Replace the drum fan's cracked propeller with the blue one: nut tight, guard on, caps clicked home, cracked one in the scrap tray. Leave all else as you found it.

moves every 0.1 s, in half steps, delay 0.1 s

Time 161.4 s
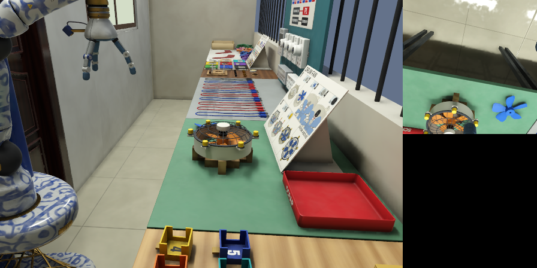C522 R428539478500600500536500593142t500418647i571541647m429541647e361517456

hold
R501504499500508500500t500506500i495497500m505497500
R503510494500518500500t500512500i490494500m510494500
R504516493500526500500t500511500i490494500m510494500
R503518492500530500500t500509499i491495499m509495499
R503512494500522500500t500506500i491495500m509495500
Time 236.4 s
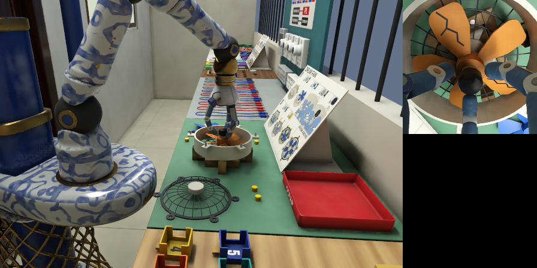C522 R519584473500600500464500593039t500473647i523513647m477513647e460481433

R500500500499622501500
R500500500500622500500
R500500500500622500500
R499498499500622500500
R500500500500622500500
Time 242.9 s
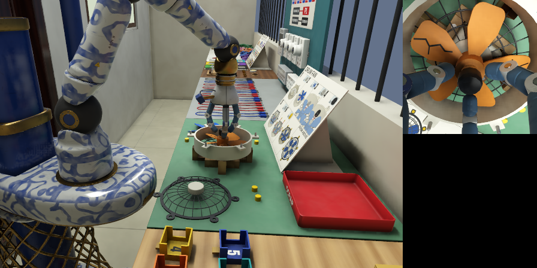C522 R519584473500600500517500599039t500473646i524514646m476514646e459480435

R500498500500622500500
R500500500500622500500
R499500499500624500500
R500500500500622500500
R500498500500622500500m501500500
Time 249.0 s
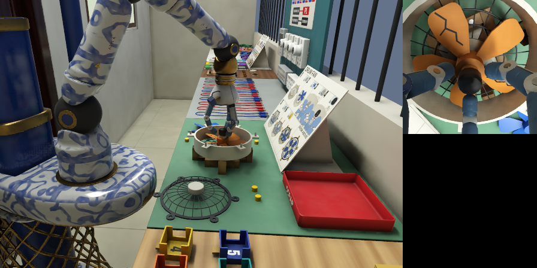C522 R519583473500600501467500594039t500473646i523513647m476514647e459481434

R500500500499622501500t500501500i499499500m501499500
R500500500500622500500t500502499i496498499m503498499
R500498500500624500500t500500501i501501501m499500501
R500498500500622500500
R500500500500622500500
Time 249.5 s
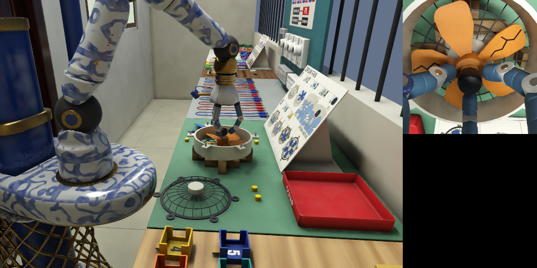C522 R519583473500600500571500571033t500475646i521512646m479512646e457480438

R500500500500622500500
R499500499500622500500t500503500i498499500m502499500
R500500500500620500500t500506500i496497500m504498500
R500498500500614500500
R500498500500574500500t500506500i495497500m504498500
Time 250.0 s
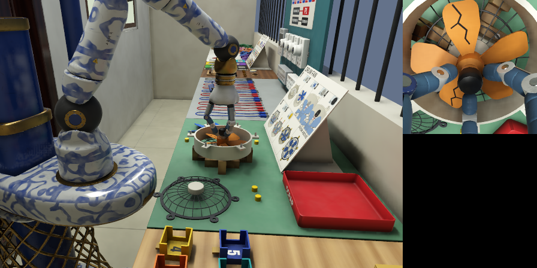C522 R519584473500600500595500468029t500478647i520511647m480511647e456480442

R500500500501528499500t500501500i495497500m504498500
Ri499500500m504498500
R501500499500500500500t500504498i496498498m503498498
Rt500509497i492496496m507496497
R500500500500494500500t500510496i490495495m508495495
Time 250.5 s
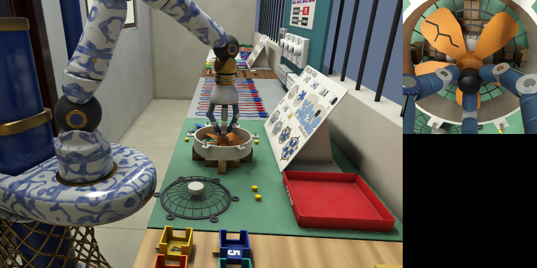C522 R519584473500600500585500448024t500480647i518509647m483510647e455480442

R499500499500456500500
R499498499500412500500
R500498497500386500500i491494496m509495496
R501498499500380500500t500509496i490493495m510495495
R501498499500378500500t500510495i489493494m512494494
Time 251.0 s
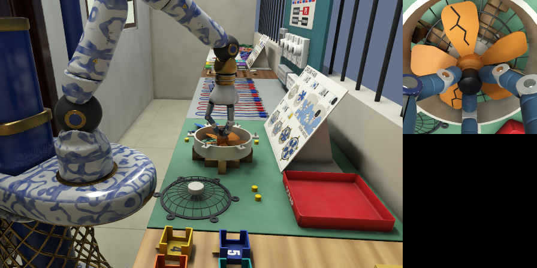C522 R519584473500600500600500510022t500482647i517510646m483509646e456480440

R501498499500378500500t500511495i488493494
R501498499499376499500
R501498499500378500500
R500498500500378500500
R500498500501378499500
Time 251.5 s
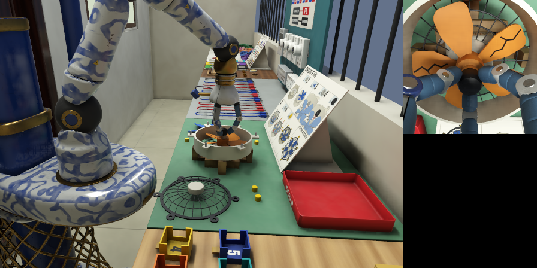C522 R519584473499600500535500594022t500482646i516509646m483510646e458480436

R500498500501376499500
R500500500500378500500
R500500500500378500500
R500498500500376500500
R500500500499378499500
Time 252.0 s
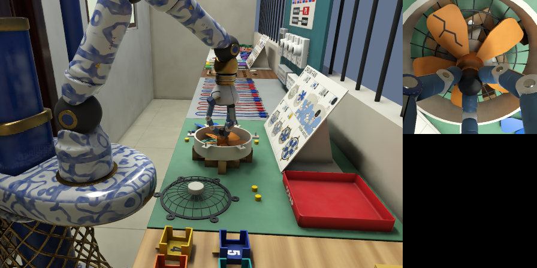C522 R519584473500600500431499572022t500482646i516509646m483510646e461481431

R500500500500378500500
R499500501500376500500
R499498501501382499500
R499492501501420499500
R499486499
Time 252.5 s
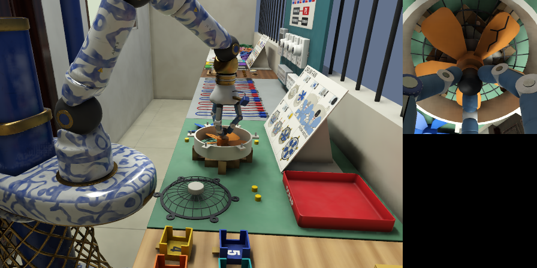C522 R519583473500600500404500474022t500482646i517509646m483510646e464483425

R499488499
R500494500500500500500t500507497i492495496m508495496
hold
hold
R500480497500504500500
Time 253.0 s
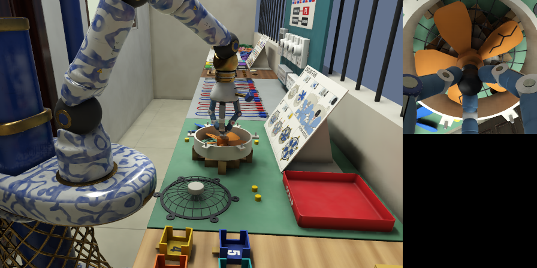C522 R519581473500600500405500467022t500482646i517509646m483510646e463483424

R501462493500510500500
R507462470500524500500
R513474445499538501500
R516490425499548501500
R518504418500550500500
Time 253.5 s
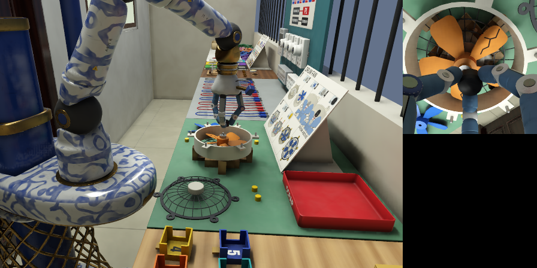C522 R521574465500600500401500488022t500482646i517509646m483510646e457480423

R519514414500552500500t500508497i490495495m510493495
R518518415500552500500t500507497i491496496m508494496
R518522415499552501500m509494496
R518524418499550501500t500509497i490494496m511494495
R519528420500550500500t500508497i491495496m510494496
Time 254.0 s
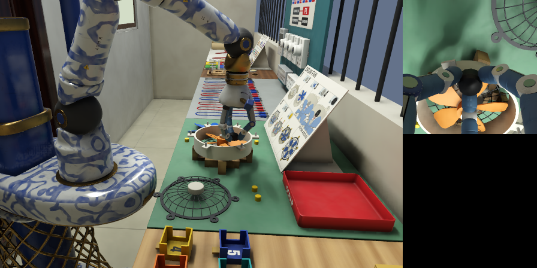C522 R525579442499600500406499535022t500482647i516509646m483509646e456480418

R519530420499550499500m511494495
R518532418499552499500t500507497i492495496m509494496
R518534421499552499500i491495496m510494495
R516538422500552500500t500508496i490494495m511493494
R516540422499552501500t500507497i491495496m510494495
